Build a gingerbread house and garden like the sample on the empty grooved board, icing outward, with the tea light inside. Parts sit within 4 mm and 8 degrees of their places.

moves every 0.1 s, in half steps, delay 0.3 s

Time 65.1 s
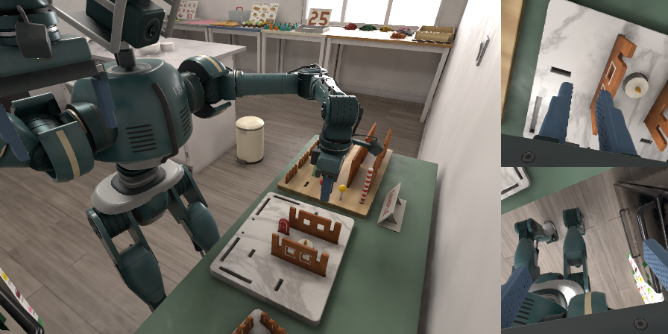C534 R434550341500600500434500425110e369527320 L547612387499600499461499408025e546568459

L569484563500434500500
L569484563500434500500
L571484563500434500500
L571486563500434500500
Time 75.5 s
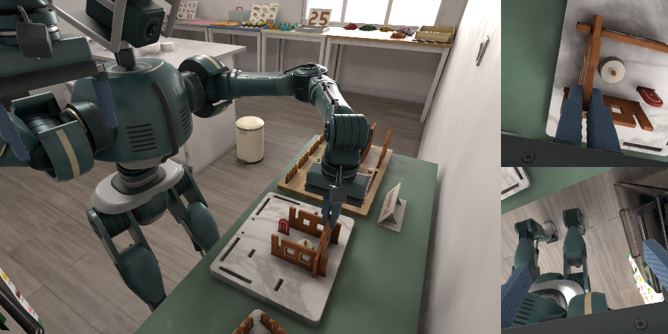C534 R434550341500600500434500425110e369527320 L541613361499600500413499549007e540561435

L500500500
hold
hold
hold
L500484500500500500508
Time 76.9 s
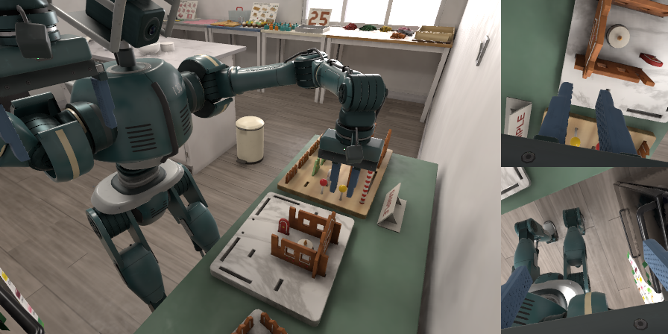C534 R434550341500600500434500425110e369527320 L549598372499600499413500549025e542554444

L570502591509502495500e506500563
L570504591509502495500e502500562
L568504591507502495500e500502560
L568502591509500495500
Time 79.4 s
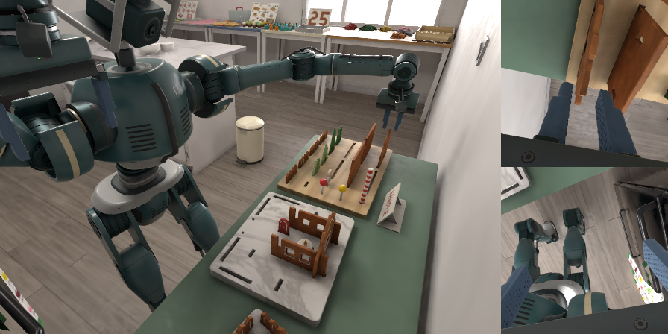C534 R434550341500600500434500425110e369527320 L617609465513597520415501553025e543562487

L504524504
hold
L500502500
hold
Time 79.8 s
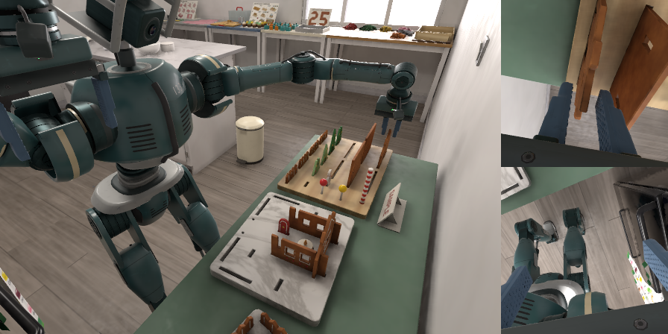C534 R434550341500600500434500425110e369527320 L619616467513597520415501553025e543565487

hold
L498500500500500500476
hold
hold
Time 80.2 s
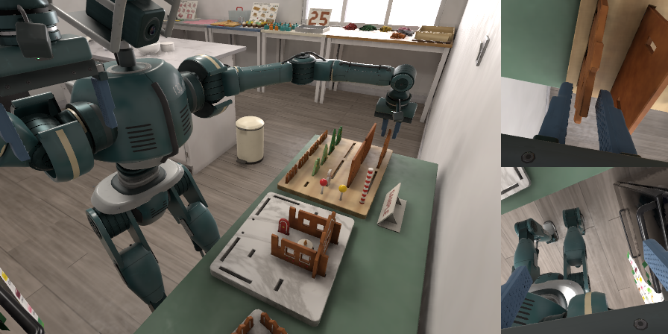C534 R434550341500600500434500425110e369527320 L619617467514597520415501553025e544565487

hold
hold
hold
L500498502
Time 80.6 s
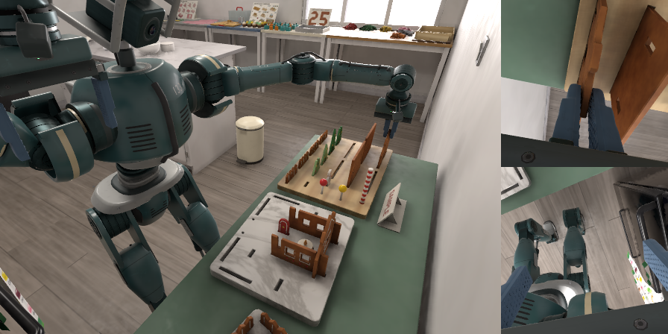C534 R434550341500600500434500425110e369527320 L618617467514597520415501553007e543565487

L500482502
L498464500
L494442497e498470498
L487428491e498466500
L472418473
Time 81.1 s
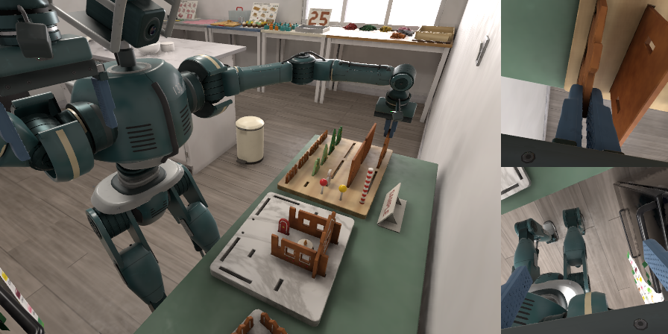C534 R434550341500600500434500425110e369527320 L619616467514597520415501553006e543565488

L456420458502498500500
L441430444
L432444435
L426458431
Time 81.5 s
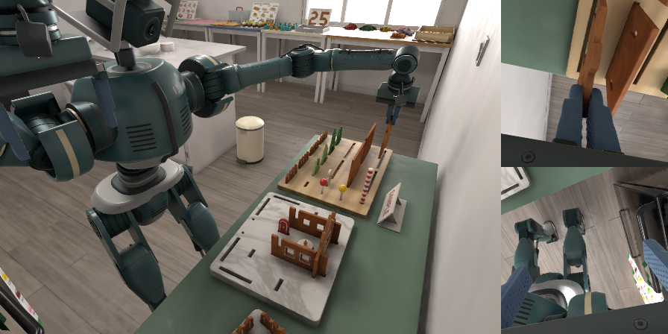C534 R434550341500600500434500425110e369527320 L615602465514597519416501554006e543559488

L424466427498498502500e499486494
L423474423e499482488
L421480422500498500500e502484482
L419484422e500472476
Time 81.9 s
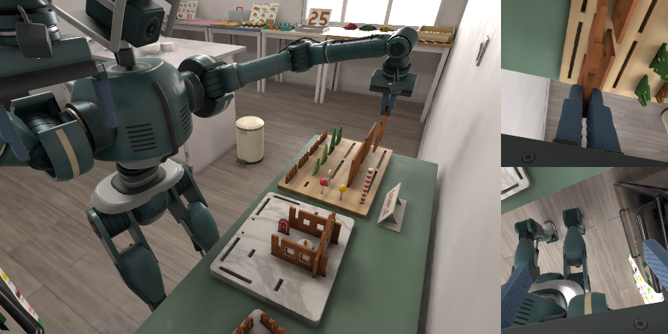C534 R434550341500600500434500425110e369527320 L602590452514597521415501553006e542556489

L419484422e494456473
L419484420500498502500e491444465
L419484420e488440459
L421484422e490452455
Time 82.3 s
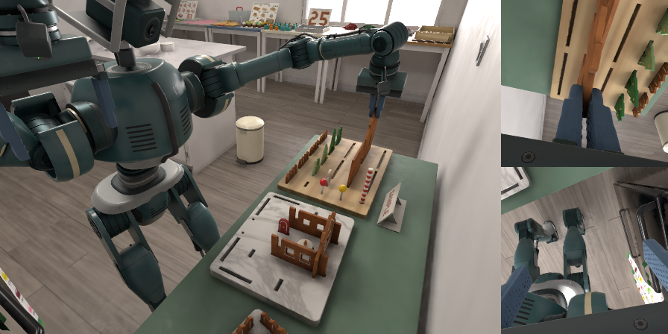C534 R434550341500600500434500425110e369527320 L586585436514597521415501552006e542552486

L421484422e488458451
L421486422498498502500e487458445
L419484422e485460440
L419484422500498500500e486470434
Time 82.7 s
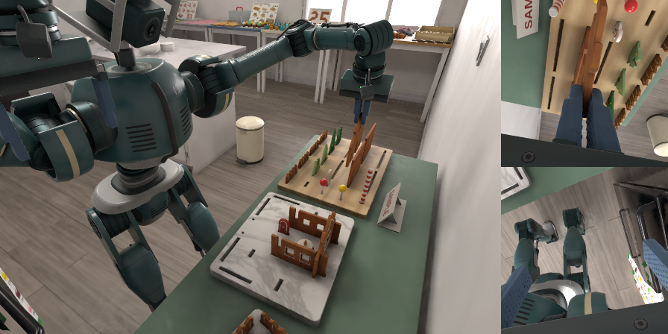C534 R434550341500600500434500425110e369527320 L570582420513597522414500551006e540540478

L421486424e484476430
L421490424500498500500e481478428
L419492422e477480426
L419498422e475486423
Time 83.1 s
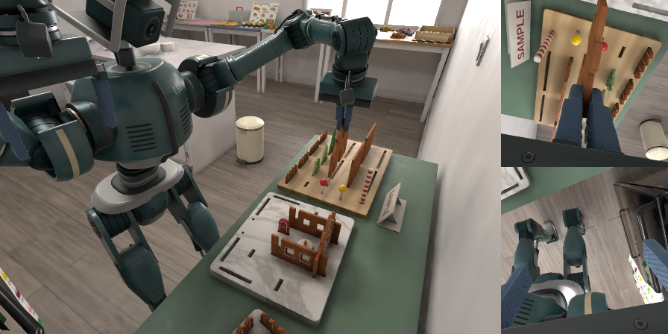C534 R434550341500600500434500425110e369527320 L553578404513597521414500550006e537532465

L421508422e473492423
L426528427e475500425
L432546433e478510432
L450560453e489520447
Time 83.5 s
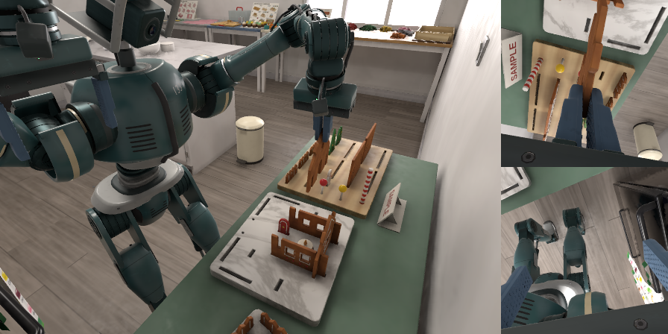C534 R434550341500600500434500425110e369527320 L536577388513597522413500549006e532528450

L469568471e499524466
L487562487
L496546496
L500526500
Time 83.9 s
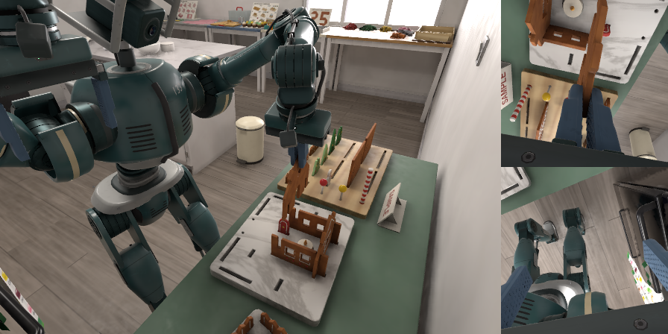C534 R434550341500600500434500425110e369527320 L523585374513597522413500549006e528530435

hold
L500500500
hold
hold
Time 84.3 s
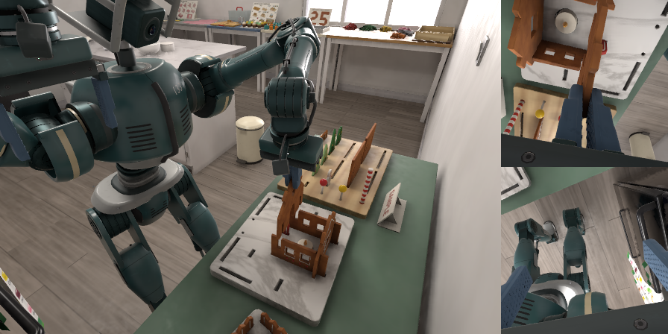C534 R434550341500600500434500425110e369527320 L521595373513597522413500549006e529534433

L500500500500498502500
L498500500498498502500
L498504498
L500510498
L500512500
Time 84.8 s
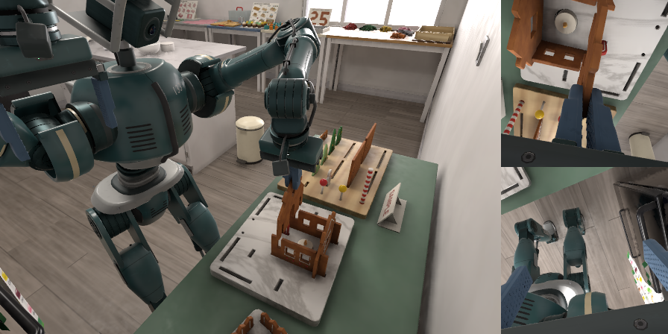C534 R434550341500600500434500425110e369527320 L521595373512597522413500549006e529534433

L500512502
L500512500
L500512500
L500512500
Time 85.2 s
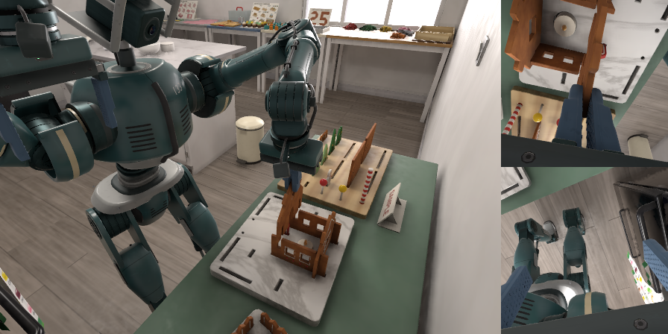C534 R434550341500600500434500425110e369527320 L521597372512597521413500548006e530535433

L500512500
L500512500
L498512500
L498512500
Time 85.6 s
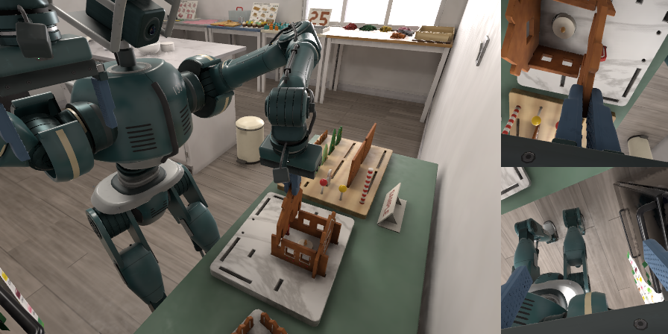C534 R434550341500600500434500425110e369527320 L521599372512597521413500548006e530536433

L500510500
L500510500
L500510500e498498498
L500512500
